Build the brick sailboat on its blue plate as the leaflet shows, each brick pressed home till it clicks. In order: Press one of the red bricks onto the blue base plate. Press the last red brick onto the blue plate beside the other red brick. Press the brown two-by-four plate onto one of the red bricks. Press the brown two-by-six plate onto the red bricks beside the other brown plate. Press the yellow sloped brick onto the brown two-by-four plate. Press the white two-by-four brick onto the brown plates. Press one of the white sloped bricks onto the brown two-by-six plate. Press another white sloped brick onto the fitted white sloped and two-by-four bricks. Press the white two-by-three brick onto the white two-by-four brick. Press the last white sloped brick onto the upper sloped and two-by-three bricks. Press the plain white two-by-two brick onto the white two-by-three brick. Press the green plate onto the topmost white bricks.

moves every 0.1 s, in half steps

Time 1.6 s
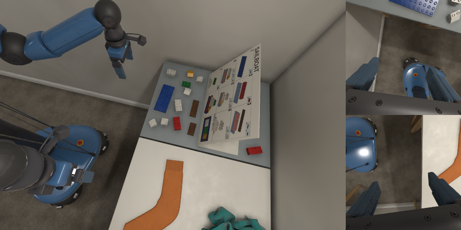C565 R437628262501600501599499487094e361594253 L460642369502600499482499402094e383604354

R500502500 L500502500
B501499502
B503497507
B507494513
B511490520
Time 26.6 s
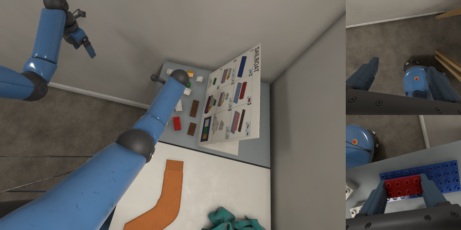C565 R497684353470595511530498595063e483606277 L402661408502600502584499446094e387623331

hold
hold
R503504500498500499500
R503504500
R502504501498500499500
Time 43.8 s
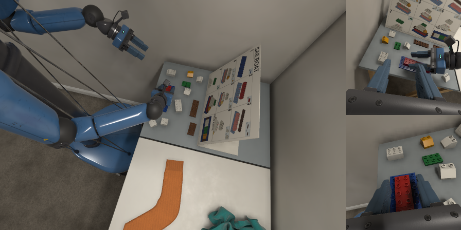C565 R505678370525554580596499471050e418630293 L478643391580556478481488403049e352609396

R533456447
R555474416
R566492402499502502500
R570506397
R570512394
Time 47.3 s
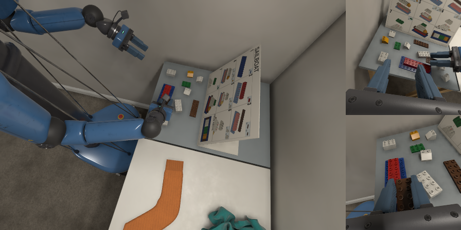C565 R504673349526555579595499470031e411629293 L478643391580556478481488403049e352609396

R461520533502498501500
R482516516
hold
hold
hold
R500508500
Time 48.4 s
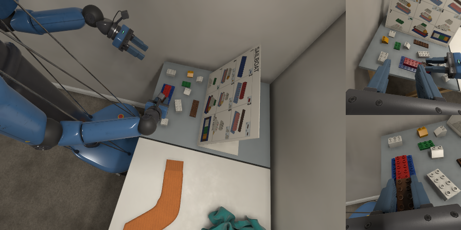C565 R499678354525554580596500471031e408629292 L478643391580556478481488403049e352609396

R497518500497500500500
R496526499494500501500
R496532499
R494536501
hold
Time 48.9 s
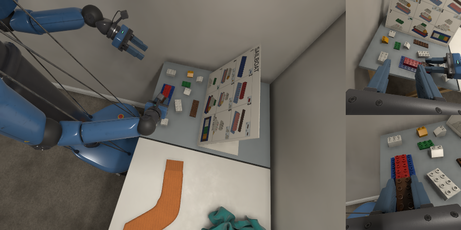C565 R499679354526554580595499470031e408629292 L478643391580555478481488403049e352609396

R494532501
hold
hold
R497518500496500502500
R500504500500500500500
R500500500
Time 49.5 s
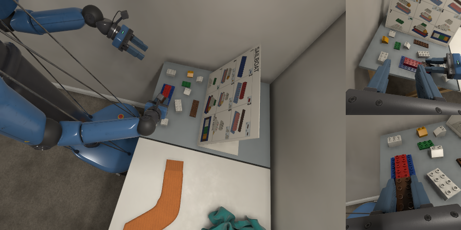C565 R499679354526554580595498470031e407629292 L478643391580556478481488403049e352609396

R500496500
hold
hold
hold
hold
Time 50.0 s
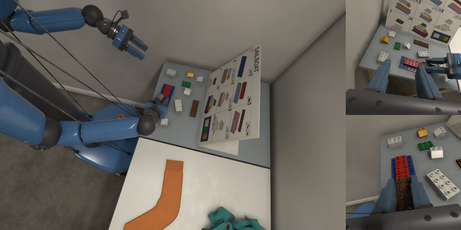C565 R499678354526554580595498470031e407629292 L478643391580556478481488403049e352609396

hold
R500504500
R497504500500498503500
R497506500
R500508500
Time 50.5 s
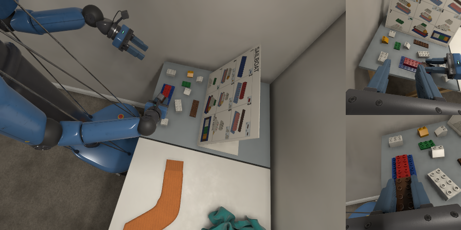C565 R499678354525554581596500471031e408629292 L478643391580556478481488403049e352609396

R501510498
R500512500497500500500
R500518500
R497524500496502502500
R497530500
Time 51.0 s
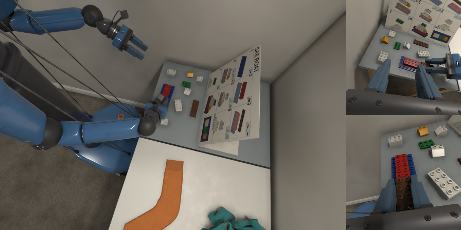C565 R499679354525553581596499471031e408629292 L478643391580556478481488403049e352609396

R497536500493500502500
R497536500
hold
hold
hold
R497516500496500502500
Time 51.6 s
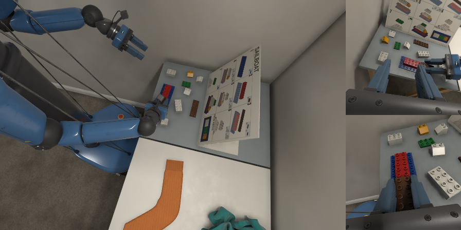C565 R499681354525554580596498471031e408629292 L478643391580555478481488403049e352609396

R500506500500500500510
R500502500
hold
hold
hold
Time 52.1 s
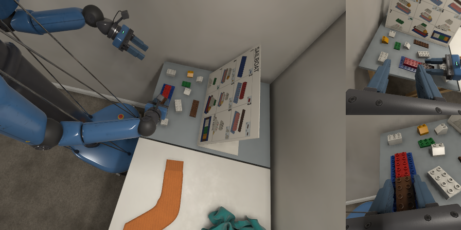C565 R499681354525554580596499471041e408629292 L478643391580556478481488403049e352609396

hold
R502498501500500500509
R506474499
R518450497
R554458490
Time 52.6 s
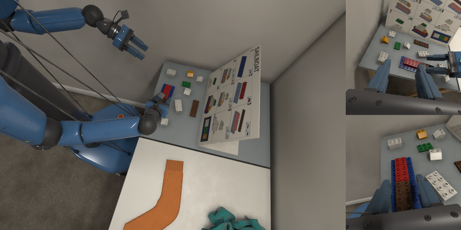C565 R500675353525554580596498471050e408629292 L478643391580556478481488403049e352609396

R593482483499498502500
R613504481
R617514479499498502500
R607518479500498500500
R592518482500498500500
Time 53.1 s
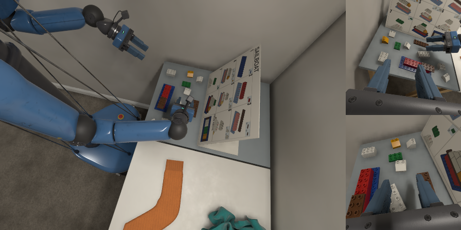C565 R526674348523554581596499473050e437628296 L478643391580556478481488403049e352609396

R564524487
R540526491
R518518497
hold
hold
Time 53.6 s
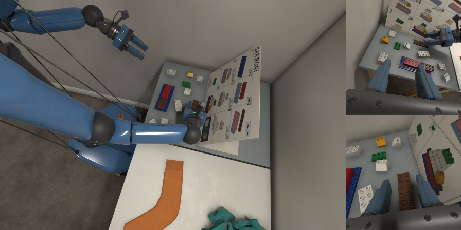C565 R539678346523554581596500473050e449625296 L478643391580556478481488403049e352609396

hold
hold
hold
R500504500
hold
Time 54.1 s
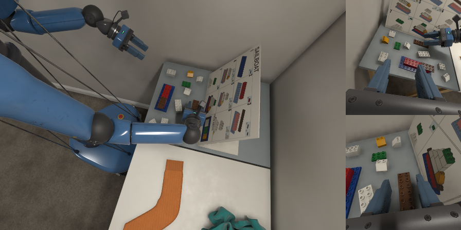C565 R539679346523555581596499473050e449625296 L478643391580556478481488403049e352609396

hold
hold
R500516500
R499530502
R499532502
R500524500
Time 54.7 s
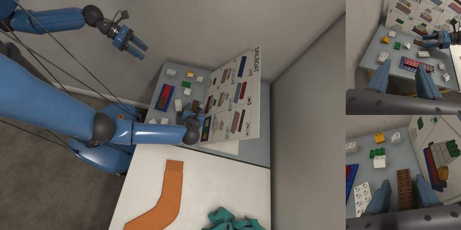C565 R539683346523555581596499473050e450625296 L478643391580556478481488403049e352609396

R501516498
R500510500502500501460
R498506499502500501460
R498502499500500500460
hold
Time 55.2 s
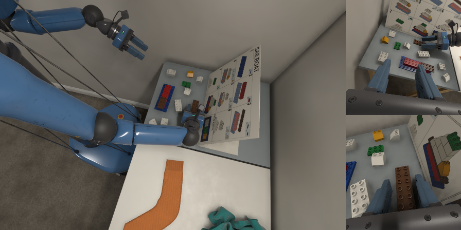C565 R539685346523554581596500473040e451624296 L478643391580556478481488403049e352609396

R500502500500500500460
hold
R499498502
R492476507
R479452514
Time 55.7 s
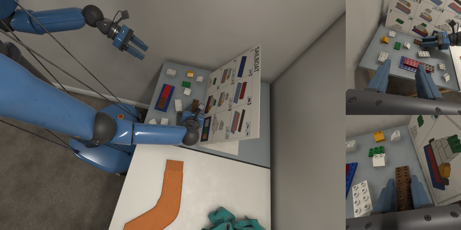C565 R539684346523554581596500473031e449625296 L478643391580556478481488403049e352609396

R448452533
R419464553500502500500
R403476563
R402482565
R408488560502502501500
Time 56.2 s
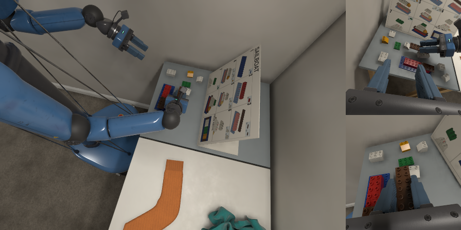C565 R520674358524555580596500472031e427630296 L478643391580556478481488403049e352609396

R419494553
R441508538
R464518522
R481516511500500500500
hold
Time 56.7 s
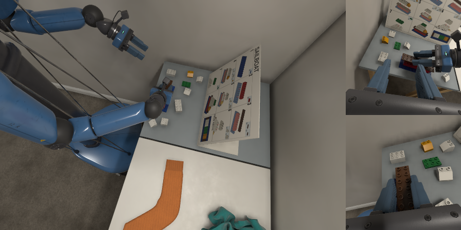C565 R503674369524555580596500471031e416630293 L478643391580556478481488403049e352609396

hold
hold
R500510500
R501518498
R500516497
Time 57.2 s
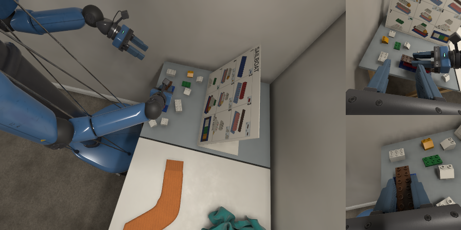C565 R504677369524555580596500471031e416630293 L478643391580556478481488403049e352609396

R498512496
R500510497
R501508498
R500508500
R498512499
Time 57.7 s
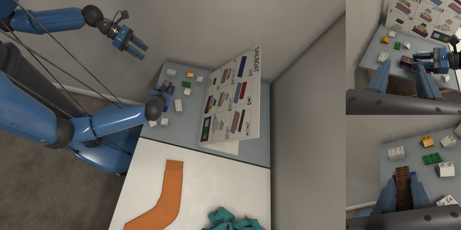C565 R503678369524554580596500471031e416630293 L478643391580556478481488403049e352609396

R497518500497500500500
R496526499496500502500
R496532499495500503500
R496538499
hold
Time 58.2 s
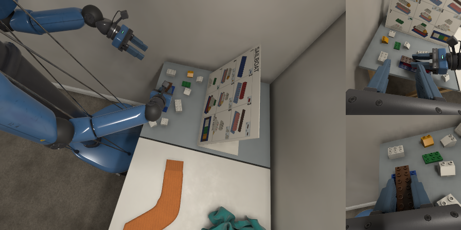C565 R503679369525554581596499471031e417630293 L478643391580556478481488403049e352609396

hold
hold
R497518500496500502500
R498506499500500500510
R500504500
R500502500
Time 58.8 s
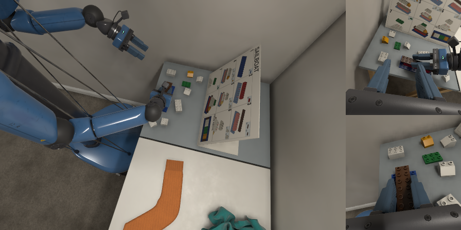C565 R503679369525553581596499471031e416630293 L478643391580556478481488403049e352609396

hold
R500498503500500500509
R514482514500498500500
R530466529500494500489
R556472555500490500500
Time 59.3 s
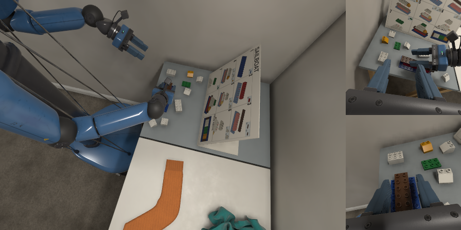C565 R506676371524553581596499472050e420630294 L478643391580556478481488403049e352609396

R576490574499486502500
R587498583499484502500
R586502585497486500500
R579506577497488500500
R570510567500488500500
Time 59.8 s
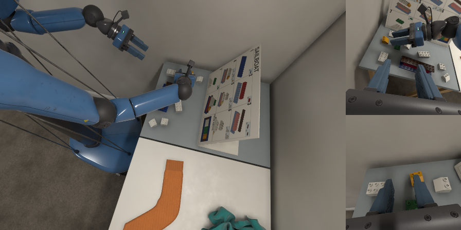C565 R529674393512554583599500486039e452623310 L478643391580556478481488402049e352609396

R546518545500492500500
R525524523498496499500
R509520508
R503508503500500500500
R500504500
